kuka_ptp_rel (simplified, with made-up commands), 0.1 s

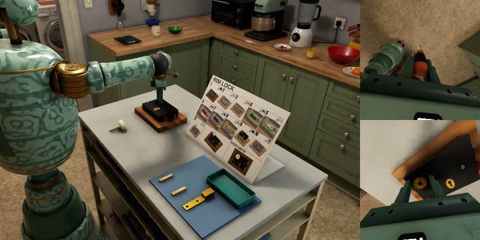R joints 96 39 -110 73 -107 85 -119, 559 -285 81, 0 2 -100, -80 -60 -1, 46. L joints -23 104 35 92 143 -117 144, 402 515 274, 0 -1 -100, 100 8 0, 28. Torso joints 387. Base. Camera -669 -955 797, 78 35 -52, 41 -91 0

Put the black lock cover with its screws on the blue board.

R: PTP_REL {A1 -0.05, A2 -0.11, A3 0.00, A4 -0.21, A5 0.05, A6 0.00, A7 -0.10}
L: PTP_REL {A1 -0.06, A2 0.04, A3 0.01, A4 -0.05, A5 -0.01, A6 0.05, A7 -0.06}
L: GRIP(0.0)
